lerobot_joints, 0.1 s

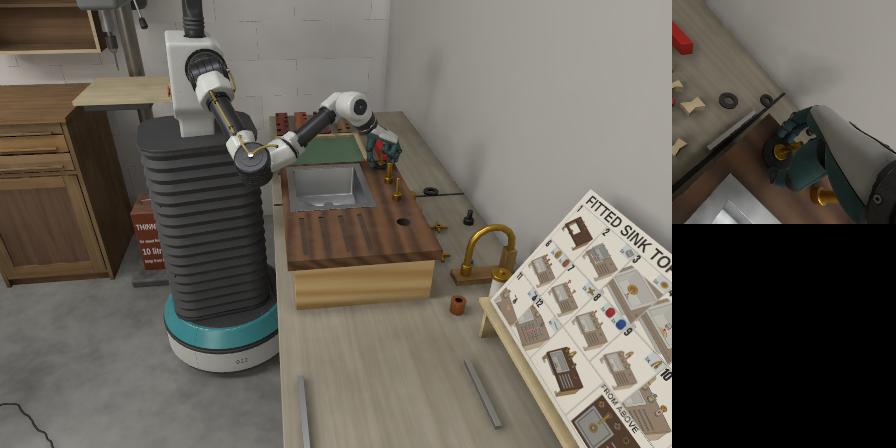R joints 17 57 114 53 -79 16, 491 -420 170, 2 -1 -100, 100 8 2, 45, tips 15 15 124, 24 75 125, 6 75 125, -10 42 56, -22 42 51. Torso joints 316. Base. Camera -60 -1636 786, 27 80 -54, 95 -31 1
{"j1.pos": 16.7, "j2.pos": 57.1, "j3.pos": 113.9, "j4.pos": 53.0, "j5.pos": -78.7, "j6.pos": 15.7, "grip.pos": 47, "thumb_x.pos": 14.7, "thumb_y.pos": 14.8, "thumb_z.pos": 124.2, "index_x.pos": 24.1, "index_y.pos": 75.1, "index_z.pos": 125.1, "middle_x.pos": 6.3, "middle_y.pos": 75.5, "middle_z.pos": 125.1, "ring_x.pos": -9.9, "ring_y.pos": 42.3, "ring_z.pos": 56.0, "little_x.pos": -22.2, "little_y.pos": 42.0, "little_z.pos": 51.0, "t1.pos": 315.5, "forward.pos": 0.0, "left.pos": 0.0, "turn_left.pos": 0.0}

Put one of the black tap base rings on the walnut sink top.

{"j1.pos": 16.0, "j2.pos": 57.0, "j3.pos": 113.8, "j4.pos": 52.6, "j5.pos": -78.1, "j6.pos": 15.6, "grip.pos": 32, "thumb_x.pos": 15.6, "thumb_y.pos": 24.1, "thumb_z.pos": 122.8, "index_x.pos": 23.0, "index_y.pos": 71.3, "index_z.pos": 125.2, "middle_x.pos": 6.1, "middle_y.pos": 71.6, "middle_z.pos": 124.2, "ring_x.pos": -9.9, "ring_y.pos": 42.4, "ring_z.pos": 55.9, "little_x.pos": -21.8, "little_y.pos": 42.0, "little_z.pos": 50.9, "t1.pos": 315.5, "forward.pos": 0.0, "left.pos": 0.0, "turn_left.pos": 0.0}
